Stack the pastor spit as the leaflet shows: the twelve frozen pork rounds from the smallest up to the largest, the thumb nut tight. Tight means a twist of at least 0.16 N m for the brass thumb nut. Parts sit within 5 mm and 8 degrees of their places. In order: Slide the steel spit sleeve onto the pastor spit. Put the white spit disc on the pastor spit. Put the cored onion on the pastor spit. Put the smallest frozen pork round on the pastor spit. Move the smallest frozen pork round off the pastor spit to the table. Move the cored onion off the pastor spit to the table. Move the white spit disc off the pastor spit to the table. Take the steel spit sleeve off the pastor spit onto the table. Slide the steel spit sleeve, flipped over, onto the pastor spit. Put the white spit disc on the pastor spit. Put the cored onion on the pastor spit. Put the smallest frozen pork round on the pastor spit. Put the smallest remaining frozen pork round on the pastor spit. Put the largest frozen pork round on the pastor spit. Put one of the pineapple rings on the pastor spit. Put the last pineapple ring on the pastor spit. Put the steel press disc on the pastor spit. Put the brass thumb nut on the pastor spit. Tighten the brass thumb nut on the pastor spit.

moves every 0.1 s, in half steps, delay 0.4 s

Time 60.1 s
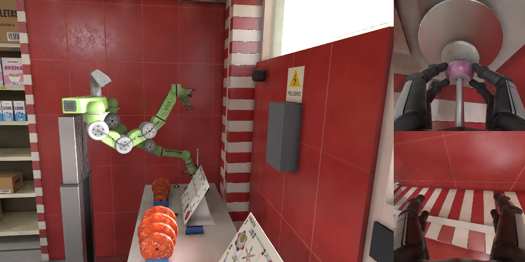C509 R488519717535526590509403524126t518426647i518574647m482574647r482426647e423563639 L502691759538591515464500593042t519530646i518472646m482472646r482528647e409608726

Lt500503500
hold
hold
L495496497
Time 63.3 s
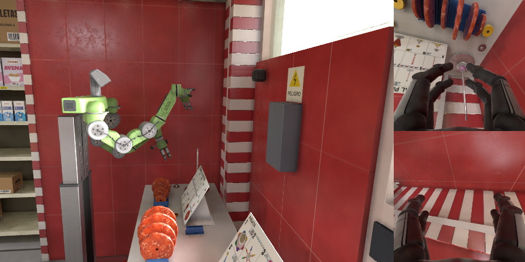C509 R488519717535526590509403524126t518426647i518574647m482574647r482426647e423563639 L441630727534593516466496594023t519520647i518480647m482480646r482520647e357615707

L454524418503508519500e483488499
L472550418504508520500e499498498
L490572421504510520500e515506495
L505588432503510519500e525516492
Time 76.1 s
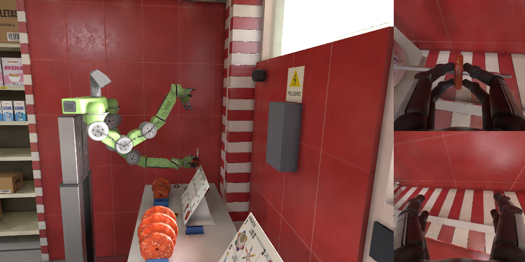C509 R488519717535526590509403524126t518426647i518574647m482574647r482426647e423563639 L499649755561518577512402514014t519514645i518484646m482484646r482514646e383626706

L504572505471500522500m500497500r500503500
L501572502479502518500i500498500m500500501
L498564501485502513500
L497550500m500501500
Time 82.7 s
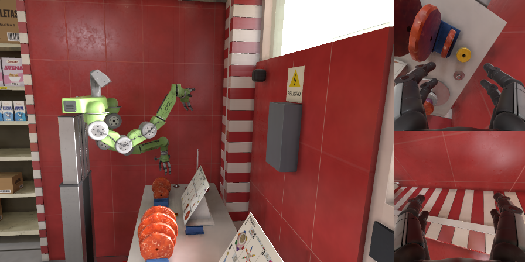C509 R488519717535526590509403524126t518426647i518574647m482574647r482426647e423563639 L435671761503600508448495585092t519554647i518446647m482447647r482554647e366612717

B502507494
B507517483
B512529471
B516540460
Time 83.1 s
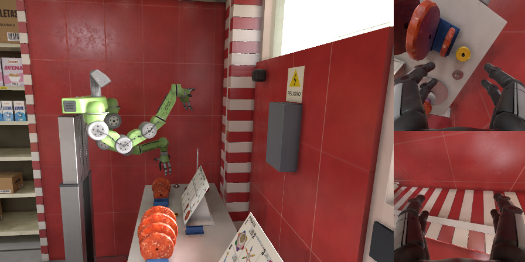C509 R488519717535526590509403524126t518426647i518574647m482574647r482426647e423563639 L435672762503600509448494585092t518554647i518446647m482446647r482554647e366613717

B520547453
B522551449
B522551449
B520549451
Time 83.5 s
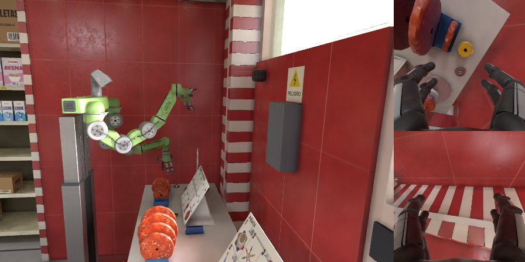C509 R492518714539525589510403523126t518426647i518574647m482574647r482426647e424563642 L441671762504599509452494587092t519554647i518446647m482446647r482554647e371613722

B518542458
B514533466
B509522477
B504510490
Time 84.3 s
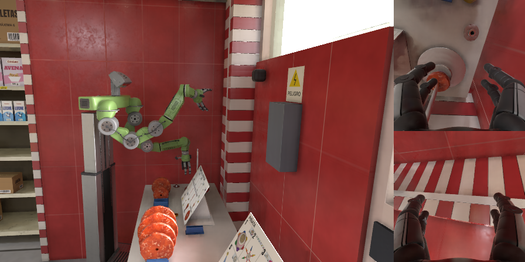C509 R517519712559526576516403521126t518426647i518574647m482574647r482426647e432563655 L479672770506600507474494596092t518554647i518446647m482446647r482554647e400613747

hold
hold
hold
hold
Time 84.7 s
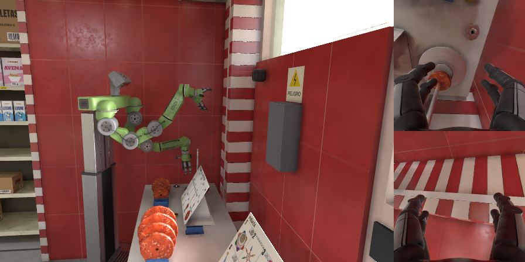C509 R517518710560525576516403520126t518426647i518574647m482574647r482426647e432563656 L479671768506600508475494597092t518554647i518446647m482446647r482554647e401613747

hold
L504496486
L515498477502498499500
L524498466505490490500
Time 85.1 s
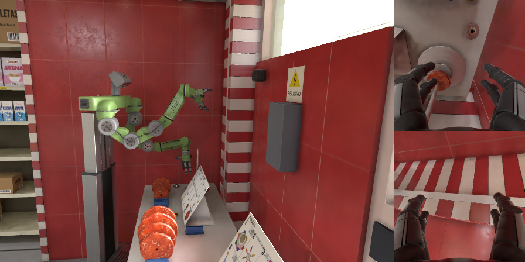C509 R518519712560526576516403520126t518426647i518574647m482574647r482426647e432563656 L480672769506600507475494597092t519554647i518446647m482446647r482554647e401613747

L526498459510482481500
L521496461513476475500
L518498466513474473500
L515498471513474473500
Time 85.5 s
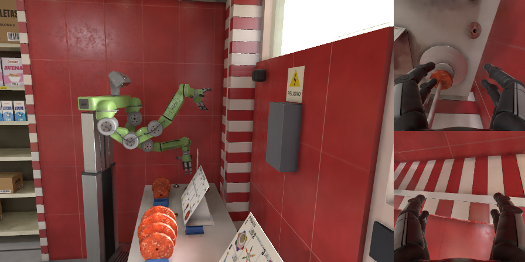C509 R517518711560526576516403520126t518426647i518574647m482574647r482426647e432563656 L481672767506600508475494597092t518554647i518446647m482446647r482554647e402612747

L513500473512476474500
L515500474512476474500
L515502477515474474500
L513502478515474474500
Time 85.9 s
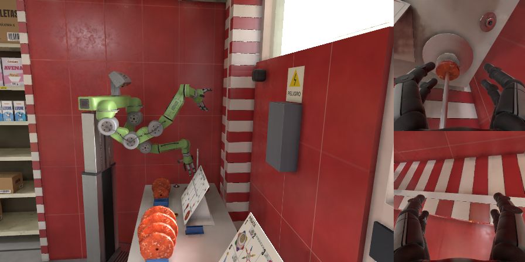C509 R518519711560526576516403520126t518426647i518574647m482574647r482426647e432563656 L487671760520596518458491590092t518554647i518446647m482446647r482554647e398615743

L515502477512476474500
R496498498 L514504480512476474500
L514504483513476475500
L511506488511482480500
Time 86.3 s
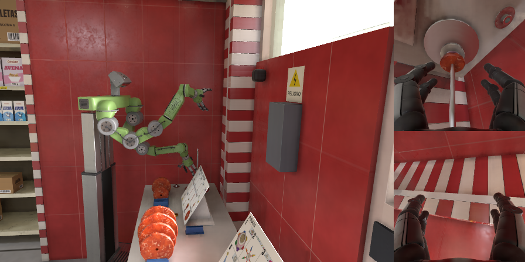C509 R518519711560526576516403520126t518426647i518574647m482574647r482426647e432563656 L491672755532589533440492580092t518554647i518446647m482446647r482554647e394618741

L508506493508488488500
L503504497503494495500
hold
hold
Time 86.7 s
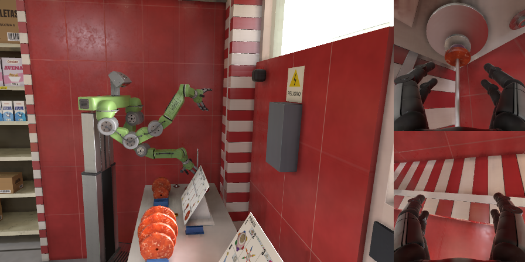C509 R518519711560526576516403520126t518426647i518574647m482574647r482426647e432563656 L495672751540578547426498567092t518554647i518446647m482446647r482554647e394620739

hold
L502508506502500499500
L510520515503500497500
L518532524506500498500
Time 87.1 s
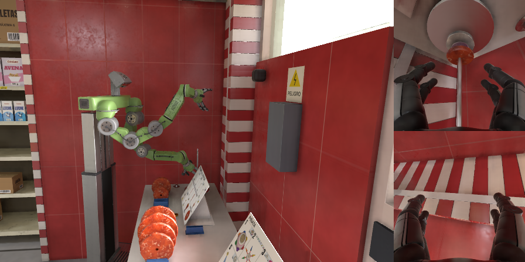C509 R518519711560526576516403520126t518426647i518574647m482574647r482426647e432563656 L496673751541574552422500562092t518554647i518446647m482446647r482554647e396621738

L522542529509500498500
L519538526
L514530522
L510522518
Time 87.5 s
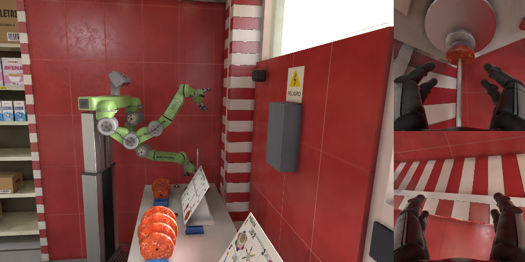C509 R518519711560526576516403520126t518426647i518574647m482574647r482426647e432563656 L498676753542573554422499562092t518554647i518446647m482446647r482554647e397622738

L506518513t500496500i500502500m500502500r500497500
L505512509t500490500i500508500m500507500r500492500
L502508506t500488500i500511500m500511500r500488500
Li500512500m500511500r500488500
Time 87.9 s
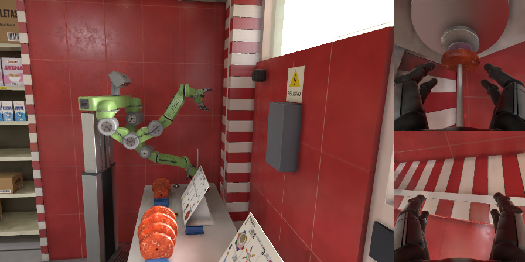C509 R518519711560526576516403520126t518426647i518574647m482574647r482426647e432563656 L503684758542571556422498562092t518554647i518446647m482446647r482554647e401624738

Lt500506500i500501500m500500499r500499500
Lt500501500i500508500m500504500r500495500
Lt500493500i500516499m500512499r500488499
Lt500487499i500521498m500519498r500481498
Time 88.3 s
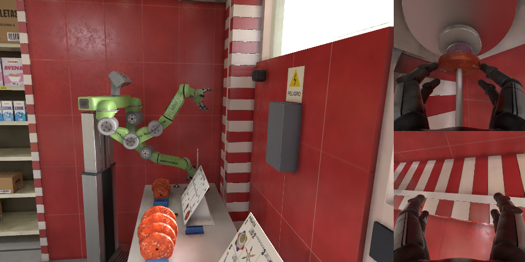C509 R518519711560526576516403520126t518426647i518574647m482574647r482426647e432563656 L504687761543571556422498562076t518545647i518453647m482454647r482545647e403624738

Lr500486498
Lt500480498i500527496m500515497r500485497
hold
Li500528495
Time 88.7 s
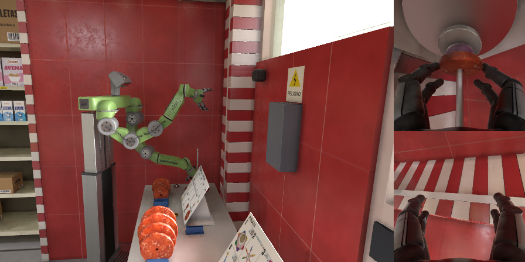C509 R518519711560526576516403520126t518426647i518574647m482574647r482426647e432563656 L504687760543571556422498562075t518547647i518456647m482463646r482535646e403624738

Lt500482498i500527496m500502500r500498500
L499496498t500483498i500525496m500498500r500502500
L500492500t500485499i500523497m500496501r500504501
L500484500497500500500t500486498i500521497m500495501r500505501
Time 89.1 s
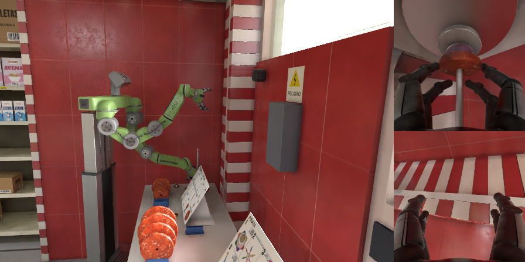C509 R518519711560526576516403520126t518426647i518574647m482574647r482426647e432563656 L504687760543571556422498562073t518546647i518456647m482480643r482519643e403624738

L497480500496500501500t500486499i500520497m500496501r500504501
L497480500496500501500t500485499i500523497m500499501r500501501
L498480501494500500500t500483498i500525496m500503499r500497499
L498482501496500501500t500482499i500527496m500505499r500495499
L497488500498500501500t500482498i500526496r500497499
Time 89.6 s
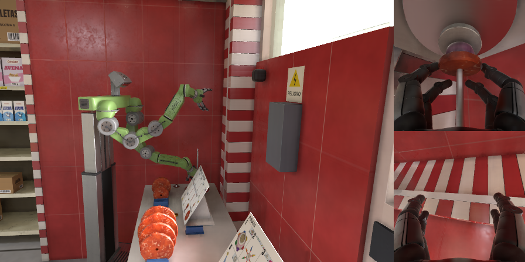C509 R518519711560526576516403520126t518426647i518574647m482574647r482426647e432563656 L504686761543572555422499562074t519546647i518456647m482478644r482521644e403624738

Lt500483498i500525496m500501500r500499500
Lt500485499i500523497m500497501r500503501
Lt500486499i500521497m500495501r500505501
Lt500487499i500520498m500494501r500505501
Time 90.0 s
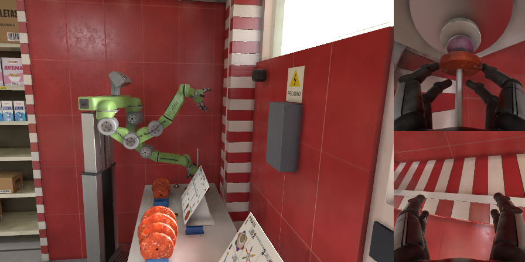C509 R518519711560526576516403520126t518426647i518574647m482574647r482426647e432563656 L504682761542574553422500562074t519546646i518456647m482479644r482520644e402623739

Li500519498
L497490500t500485499i500523497m500501500r500499500
L497480500t500483499i500527496m500506499r500495499
L499460498t500482498i500528495m500507498r500494498
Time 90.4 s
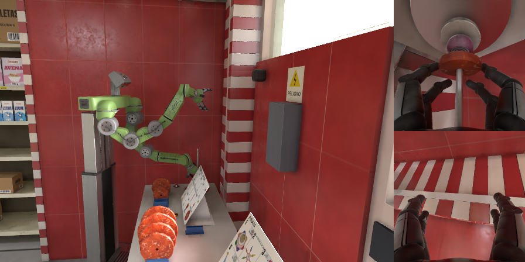C509 R518519711560526576516403520126t518426647i518574647m482574647r482426647e432563656 L504682761542574552422500562074t519546646i518456647m482477644r482522644e402623739

L499444498i500527495
L499430498t500483499i500525496m500501500r500499500
L497422500t500485499i500523497m500497501r500503501
L497418500t500486499i500521497m500495501r500505501
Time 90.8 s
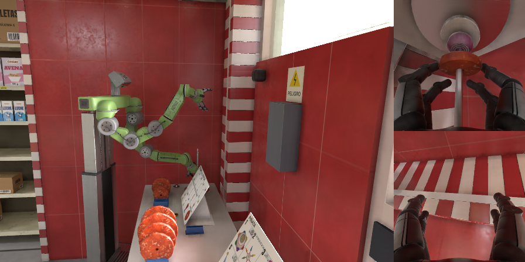C509 R518519711560526576516403520126t518426647i518574647m482574647r482426647e432563656 L504679761542574552422500562074t519546647i518456647m482478644r482521644e402622739

L497420500m500495501r500505501
L499420498r500503501
L499420498t500483499i500525497m500502500r500498500
L499420498t500482498i500527496m500505499r500494499
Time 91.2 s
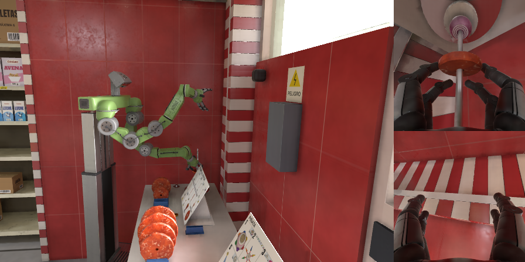C509 R518519711560526576516403520126t518426647i518574647m482574647r482426647e432563656 L504664761542574552422500563074t519546647i518456647m482479644r482520644e401619739

L499420498t500481498i500527495m500505499r500494498
L497420500t500482498r500497499
L497420500t500484498i500524496m500499500r500502500
L497420500t500485499i500522497m500496501r500505501
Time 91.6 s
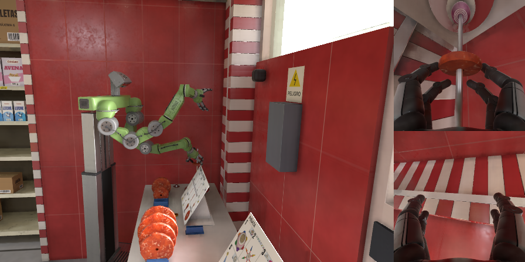C509 R518519711560526576516403520126t518426647i518574647m482574647r482426647e432563656 L504647761542574552422500563074t519546647i518456647m482477644r482522644e402615739

L497420500t500487499i500520497m500494501r500506501
L499422498m500495501r500505501e527478498
L499426498t500486499i500522497m500499500r500501500e529480497
L497432497t500482498i500526496m500505499r500495499e529480497
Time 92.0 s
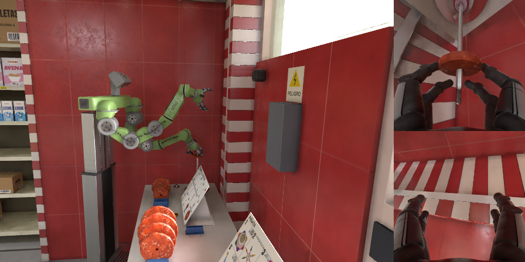C509 R518519711560526576516403520126t518426647i518574647m482574647r482426647e432563656 L504631761542574552422500563074t519546646i518456647m482480644r482519643e404610738

L499442490500502500500i500527495m500506498r500493498
L506462461498512501500m500505499r500495499
L511482430498522501500i500526496m500501500r500499500
L504506410498528501500t500484499i500524497m500498501r500502501
